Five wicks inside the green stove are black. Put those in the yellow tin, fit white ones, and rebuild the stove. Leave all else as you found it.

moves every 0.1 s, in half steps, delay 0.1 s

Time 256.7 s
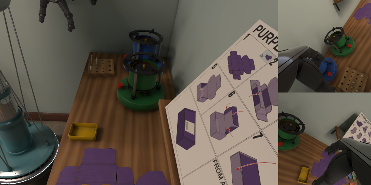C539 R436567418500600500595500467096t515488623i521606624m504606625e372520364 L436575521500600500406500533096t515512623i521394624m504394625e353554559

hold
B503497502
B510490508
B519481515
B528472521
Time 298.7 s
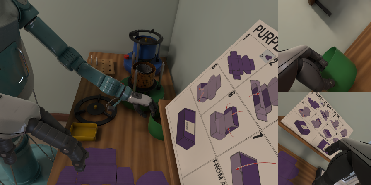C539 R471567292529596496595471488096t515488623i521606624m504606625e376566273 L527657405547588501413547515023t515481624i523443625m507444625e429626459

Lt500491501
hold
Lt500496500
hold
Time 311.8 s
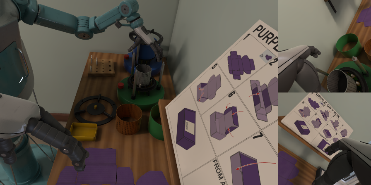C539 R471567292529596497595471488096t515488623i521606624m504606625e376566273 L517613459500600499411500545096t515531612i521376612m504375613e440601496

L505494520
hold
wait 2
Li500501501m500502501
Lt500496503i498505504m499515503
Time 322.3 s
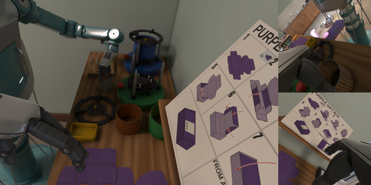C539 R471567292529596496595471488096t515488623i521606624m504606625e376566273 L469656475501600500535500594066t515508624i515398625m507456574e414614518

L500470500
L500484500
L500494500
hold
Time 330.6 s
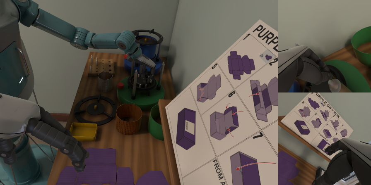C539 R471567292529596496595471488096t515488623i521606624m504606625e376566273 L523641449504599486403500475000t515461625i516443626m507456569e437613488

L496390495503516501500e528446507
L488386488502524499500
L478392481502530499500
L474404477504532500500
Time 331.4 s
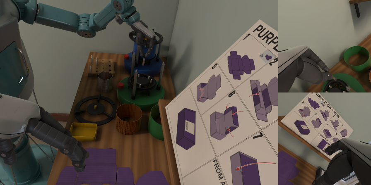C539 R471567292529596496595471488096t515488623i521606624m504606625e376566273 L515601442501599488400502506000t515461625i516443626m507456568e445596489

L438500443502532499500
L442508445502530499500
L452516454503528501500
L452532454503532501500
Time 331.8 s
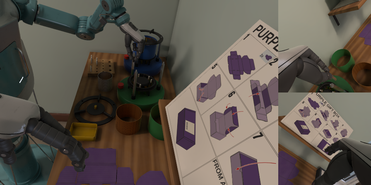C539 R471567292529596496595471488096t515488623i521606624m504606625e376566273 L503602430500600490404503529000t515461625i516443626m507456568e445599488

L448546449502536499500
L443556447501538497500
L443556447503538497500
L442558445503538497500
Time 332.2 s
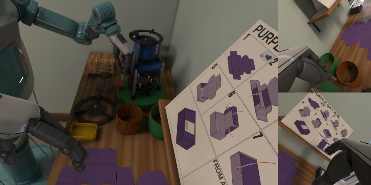C539 R471567292529596496595471488096t515488623i521606624m504606625e376566273 L491611420499600492415503553000t515461625i516443626m507456568e442606487

L441558444501540497500
L438560443501540497500
L436562442501538497500t501495498
L434564438501538497500
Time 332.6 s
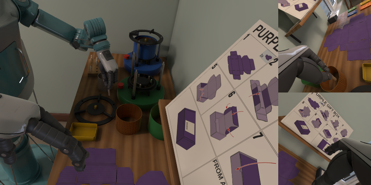C539 R471567292529596496595471488096t515488623i521606624m504606625e376566273 L478624408500600494434504575000t515461625i516443626m507456568e438613486

L433566436501538497500
L434566438501534497500
L436562443499528498500
L451546456499520498500
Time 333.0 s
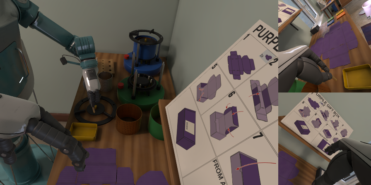C539 R471567292529596496595471488096t515488623i521606624m504606625e376566273 L464638395501600495455505589000t516461624i516443626m507456568e433621481

L469530470499512498500
L484516485500506500500
hold
hold
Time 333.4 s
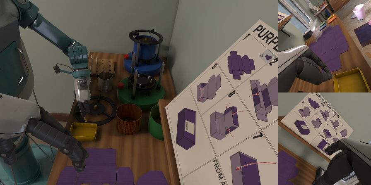C539 R471567292529596496595471488096t515488623i521606624m504606625e376566273 L458643389501600495463505593000t516461624i516443626m507456568e430625478

hold
L501506502499500494500
L501516502500500487500
L497528503500500476500
L495538504499498470500
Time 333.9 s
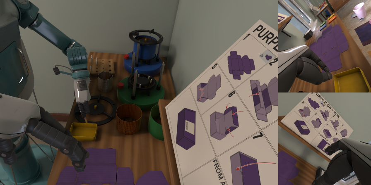C539 R471567292529596496595471488096t515488623i521606624m504606625e376566273 L459645390506600495463507593000t516461624i516443626m507456568e429625479

L495556504499500474500
L496570502499500483500
L499564503
L500546500
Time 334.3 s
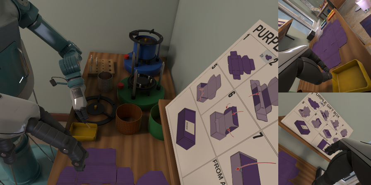C539 R471567292529596496595471488096t515488623i521606624m504606625e376566273 L458654390522597494465513593000t516461624i516443626m507456568e422631483

L500522500
L500508500
hold
L500500500
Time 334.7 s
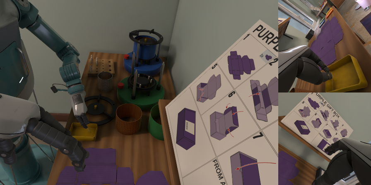C539 R471567292529596496595471488096t515488623i521606624m504606625e376566273 L458662390524597494465514592000t516461624i516443626m507456568e419633484

hold
Lt500498499i500502499
Lt501500500i500501500
Lt500501500i500499500
Lt500502500i500498500
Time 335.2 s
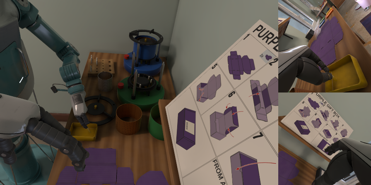C539 R471567292529596496595471488096t515488623i521606624m504606625e376566273 L458662390524597494465514592000t516462624i516442626m507456568e419633484

Lt500502500i500497500
Lt500503500i500497500
Lt499506500i499496500m500500502
Lm500501504
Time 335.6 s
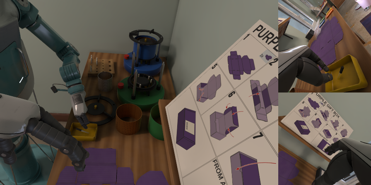C539 R471567292529596496595471488096t515488623i521606624m504606625e376566273 L458662390524597494465514592002t516464624i516439626m507456568e419633484

Lm500501505
hold
Lm499500502
Li500501499m499500502
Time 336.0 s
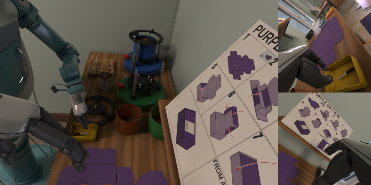C539 R471567292529596496595471488096t515488623i521606624m504606625e376566273 L458662390524597494465514592007t515469624i515437626m507457573e419633484

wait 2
L500490500
L500474500e516488501
L504454505e524482504
L512438516502502499500
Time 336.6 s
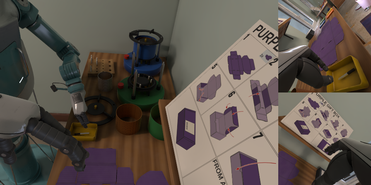C539 R471567292529596496595471488096t515488623i521606624m504606625e376566273 L458660390524597494465514592006t515469624i515438625m506457574e421632484

L527434538504504500500
L545442563504504500500
L556448578504504500500
L558450583506506499500
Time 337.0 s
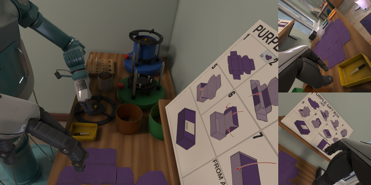C539 R471567292529596497595470488096t515488623i521606624m504606625e376566273 L464647398524597496467513593007t515469624i515438625m506457574e427625489

L559450585507506497500
L559450585507506497500
L559450585506506499500
L558450583506506499500
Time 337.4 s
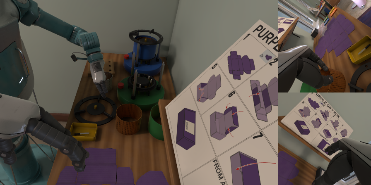C539 R471567292529596497595471488096t515488623i521606624m504606625e376566273 L476636416526597499471509595007t515469624i515438625m506457574e430614502

L558452583508506498500
L559452585507506497500
L559450585505506497500
L559450585506504499500
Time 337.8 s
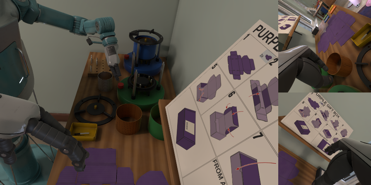C539 R471567292529596497595471488096t515488623i521606624m504606625e376566273 L489626434527596502475504597007t515469624i515438625m506457574e431604509

L557450581506504499500
L557452581505504497500
L548460570505504497500
L534470550
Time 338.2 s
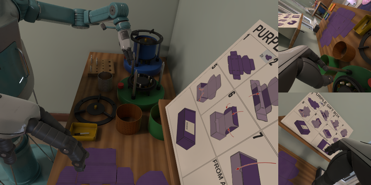C539 R471567292529596496595471488096t515488623i521606624m504606625e376566273 L501615452528596505479501598007t515469624i515438625m506457574e433596512

L521484526
L509494509
hold
hold
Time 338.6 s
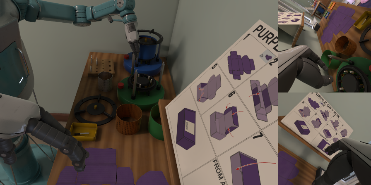C539 R471567292529596496595471488096t515488623i521606624m504606625e376566273 L506611459528596506480500598007t515469624i515438625m506457574e434593512

hold
L500514500
L500530500
L501556502
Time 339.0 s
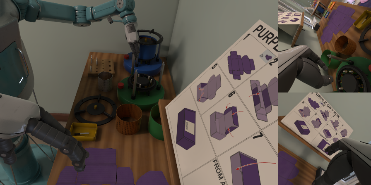C539 R471567292529596496595471488096t515488623i521606624m504606625e376566273 L506612459529596506480500598007t515469624i515438625m506457574e434593512

L499578503
L499592503
L499596503
L498592501
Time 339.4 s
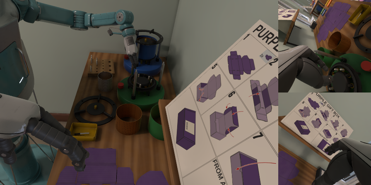C539 R471567292529596496595471488096t515488623i521606624m504606625e376566273 L506629459528596506480500598007t515469624i515438625m506457574e431599513

L498584501
L500564500
L500542500
L501526502
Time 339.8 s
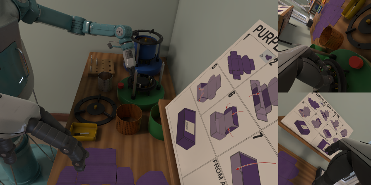C539 R471567292529596496595471488096t515488623i521606624m504606625e376566273 L506645459529596506480500598007t515469624i515438625m506457574e428606512

L501520502
L500512500
hold
L500502500500502500500
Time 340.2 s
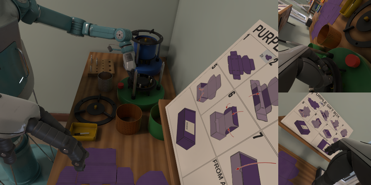C539 R471567292529596496595471488096t515488623i521606624m504606625e376566273 L506648460529596506480500598007t515469624i515438625m506457574e427608511

Lt501500500
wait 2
Lt500495500i500503500
hold
Li500504500
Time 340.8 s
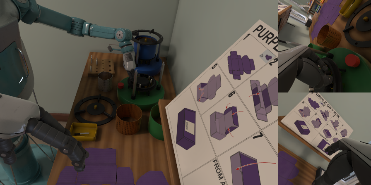C539 R471567292529596496595471488096t515488623i521606624m504606625e376566273 L506648460529596506481500598006t515469624i515438625m506457574e427608511

Lt500495500i500504500
Lt500496500i500504500
Lt500496500i500504500
L500500500t500499500i500501500
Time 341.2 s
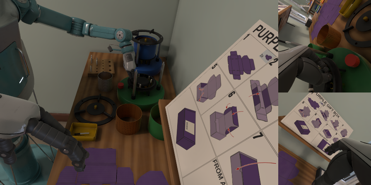C539 R471567292529596496595471488096t515488623i521606624m504606625e376566273 L506649460529596506481500598000t515463625i516442626m506457574e427608511

Lt501495498i501505498m500500498
Lt501494497i501506497m500500497
Lt501493498i501507498
L500492500m500500497
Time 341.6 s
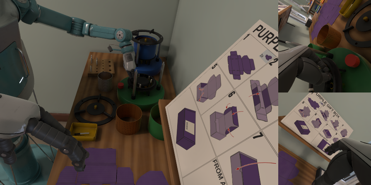C539 R471567292529596496595471488096t515488623i521606624m504606625e376566273 L506649460529596506481500598000t515462624i516443625m506457573e427608511

L500476500m500500497
L500450500m500500497
L500422500m500500497
L500404500
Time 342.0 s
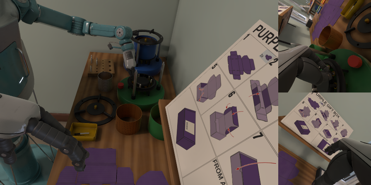C539 R471567292529596496595471488096t515488623i521606624m504606625e376566273 L506644459529596506481500598000t515462624i516444626m506457569e428606512

L499396498m500500497e520454506
L490410487501500502500
L477436469500502504500
L462468447t501493498m500499498
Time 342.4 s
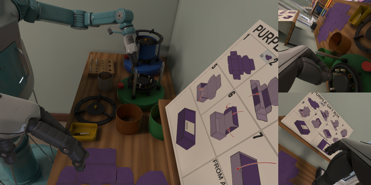C539 R471567292529596496595471488096t515488623i521606624m504606625e376566273 L505623459529596506481499598000t515462624i516444625m506456566e431598513

L449496427500504504500
L438518414500504504500
L437530412498504505500
L438534414498504505500
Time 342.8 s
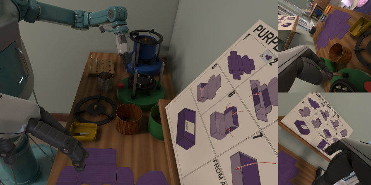C539 R471567292529596496595471488096t515488623i521606624m504606625e376566273 L497620447526596506483499598000t515462624i516444626m506455565e433599511

L438536414499504507500
L438534414499504507500
L438534414499504507500
L438534414500504504500
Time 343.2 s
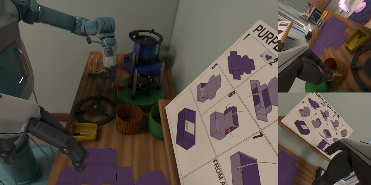C539 R471567292529596496595471488096t515488623i521606624m504606625e376566273 L483627428522597505485499599000t515461624i516444626m506455565e434605504

L438536414500504504500
L438536414498504505500
L438534414498504505500
L439534416500504504500
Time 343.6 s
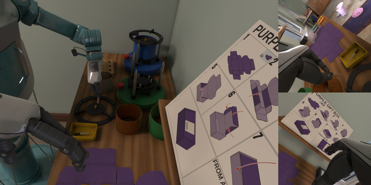C539 R471567292529596496595471488096t515488623i521606624m504606625e376566273 L468636408518598504488499599000t515461624i516444626m506455565e436612493

L440534418500504504500
L449528429
L464520451499502503500
L480512472
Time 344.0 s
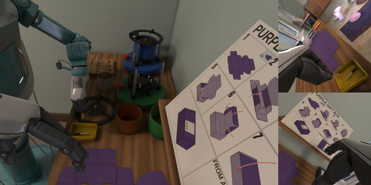C539 R471567292529596496595471488096t515488623i521606624m504606625e376566273 L456642391515599503491498600000t515461624i516444626m506455565e436618480

hold
L499500498
hold
hold
L500506500500500504500
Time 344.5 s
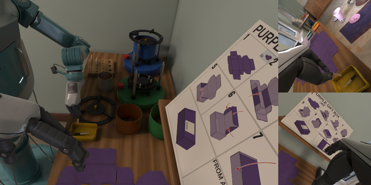C539 R471567292529596496595471488096t515488623i521606624m504606625e376566273 L453644387514599503491498600000t515461624i516444626m506455565e436619477

L500516500500500513500
L503526501500500524500
L504534500501500530500
L503554501498500525500
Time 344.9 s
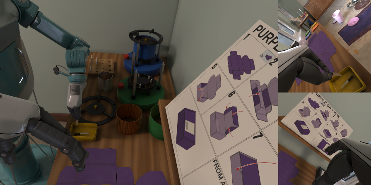C539 R471567292529596496595471488096t515488623i521606624m504606625e376566273 L453646387508600503491498600000t515461624i516444626m506455565e435619477

L501570502499500516500
L501564502
L500544500
L500522500
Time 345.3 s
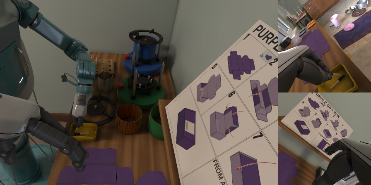C539 R471567292529596496595471488096t515488623i521606624m504606625e376566273 L453659387492600503492497600000t515461624i516444626m506455565e432623476

hold
L500502500
hold
hold
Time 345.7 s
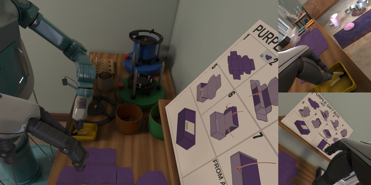C539 R471567292529596496595471488096t515488623i521606624m504606625e376566273 L453662387492600503492497600000t515461624i516444626m506455565e431624476

hold
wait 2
Lt501497499i501503499
Lt499500500i500501500
Lt500501500i500499500
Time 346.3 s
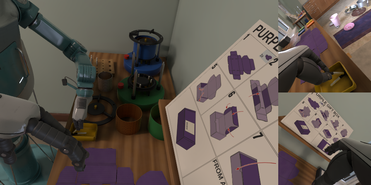C539 R471567292529596496595471488096t515488623i521606624m504606625e376566273 L453662387492600503492497600000t515462624i516444626m506455565e431624476

Lt500502500i499498500
Li500498500
Lt500503500i499497500
Lt500505500i499495500m500500502
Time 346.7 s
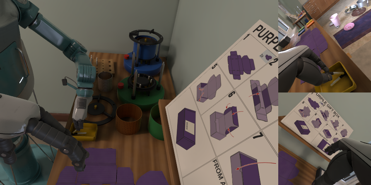C539 R471567292529596496595471488096t515488623i521606624m504606625e376566273 L453662387492600503492497600000t514464625i516442626m506455565e431624476

hold
Lt501503500m500502505
Li500499500m500501504
hold
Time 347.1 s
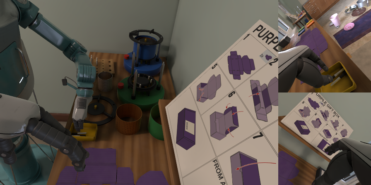C539 R471567292529596496595471488096t515488623i521606624m504606625e376566273 L453662387492600503492497600007t514468625i515437626m506456567e431624476

Lm500500502
Lm500500502
Lm500500502
L500490500m500500502
L500474500m500500502
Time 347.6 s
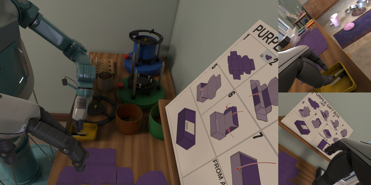C539 R471567292529596496595471488096t515488623i521606624m504606625e376566273 L453662387492600503492497600007t515469625i515437626m506457571e431624476

L505454506500496500500m500500502
L512438516501490497500
L526430532500482496500
L542434553501476493500
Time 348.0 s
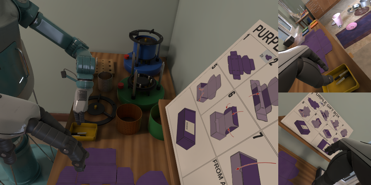C539 R471567292529596497595471488096t515488623i521606624m504606625e376566273 L455652390493600502487497599007t515469625i515437626m506457574e434621477

L554438570501470493500
L557440575501466493500
L558442572503466492500
L556444569505464491500
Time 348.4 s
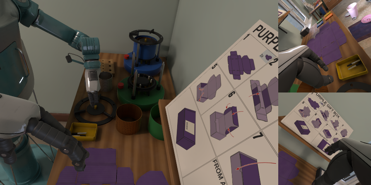C539 R471567292529596497595471488096t515488623i521606624m504606625e376566273 L466638404498600502465498594007t515469625i515437626m506457574e435616487

L553446568505464491500
L553446566506464489500
L553448566507462490500
L552448564507462490500
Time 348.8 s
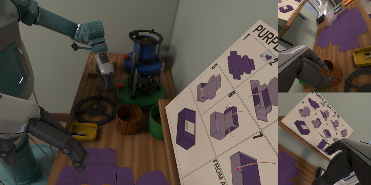C539 R471567292529596497595471488096t515488623i521606624m504606625e376566273 L478627418505600506441498581007t515469625i515437626m506457574e437609495

L551450562507464492500
L552454564507464492500
L555458567507462492500
L560464572508462494500
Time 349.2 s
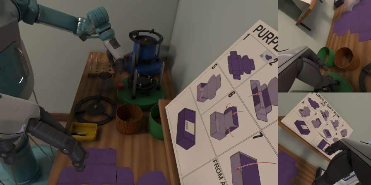C539 R471567292529596496595471488096t515488623i521606624m504606625e376566273 L488618430508599511424499565007t515469625i515437626m506457574e438603499

L561472575508464494500
L565478578508464494500e504470514
L566486582511464495500
L570492584511464495500
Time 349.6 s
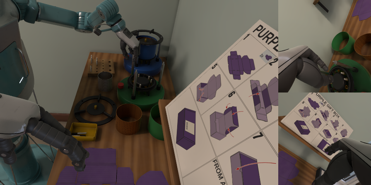C539 R471567292529596496595471488096t515488623i521606624m504606625e376566273 L501611447508598519409499542007t515469625i515437626m506457574e440597501

L569500583509468496500
L568504581507472497500
L557508571507478497500
L541506550505486497500
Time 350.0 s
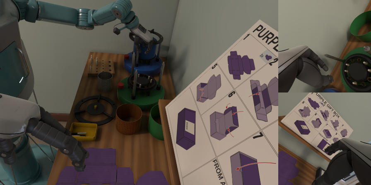C539 R471567292529596496595471488096t515488623i521606624m504606625e376566273 L517611467504596527401499516007t515469625i515437626m506457574e441593502

L523504527504492498500
hold
L503500501
L500500500
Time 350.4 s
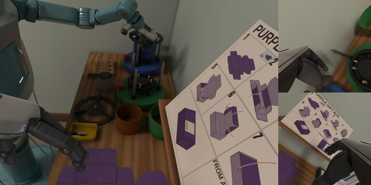C539 R471567292529596496595471488096t515488623i521606624m504606625e376566273 L521611472503596529401500511007t515469625i515437626m506457574e442592501

hold
L500502500
L500512500
L499528498
L499554498
L501578497
